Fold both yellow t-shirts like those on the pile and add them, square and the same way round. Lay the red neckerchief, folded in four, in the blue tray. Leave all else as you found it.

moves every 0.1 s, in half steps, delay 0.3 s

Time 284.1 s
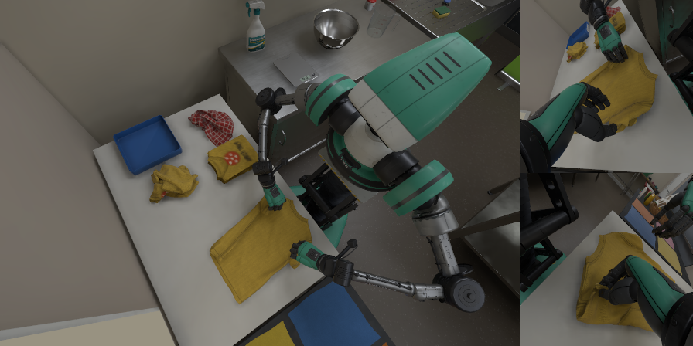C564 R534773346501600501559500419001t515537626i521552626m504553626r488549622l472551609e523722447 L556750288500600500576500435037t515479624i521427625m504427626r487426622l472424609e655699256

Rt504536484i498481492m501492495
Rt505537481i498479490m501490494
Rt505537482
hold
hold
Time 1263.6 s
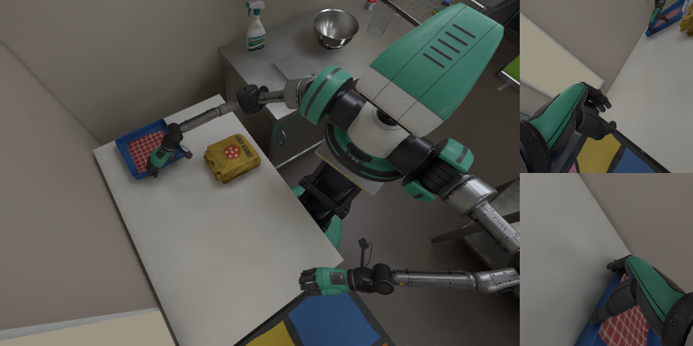C564 R406772387489599512431501428096t516488623i521604625m504606625r488607622l472604602e501700430 L552721264464593489593535490028t515475624i521432626m504432625r487431622l472430609e667647266

R494500508
R496500504
hold
hold
Rr500501500
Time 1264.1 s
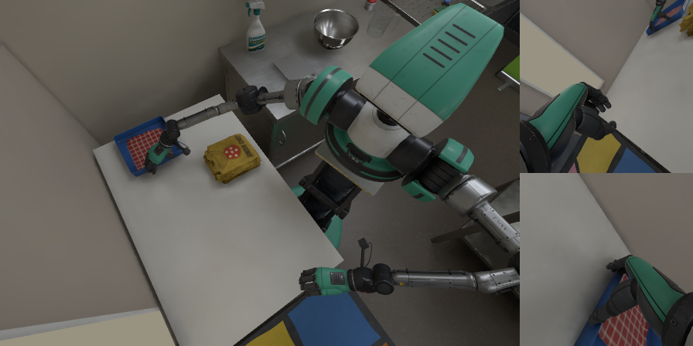C564 R404772390489599512431501428096t516488623i521604625m504606625r488607622l472604602e501700428 L552721264464593489593535490028t515475624i521432626m504432625r487431622l472430609e667647266

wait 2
R502496498
R504494496r500499500
R508492492
R510488486
R513482484502500500500e501488518
R517478479e501484522
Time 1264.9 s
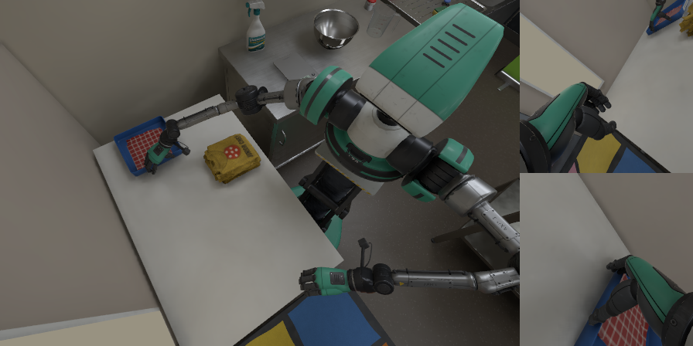C564 R405771389489599512430501428096t515488623i521604625m504606625r488607622l472604602e501700429 L552721264464593489593535490028t515475624i521432626m504432625r487431622l472430609e667647266

R519470475498502500500
R523464473
R523456473496502500500
R525450471496504500500
R527442469496504500500
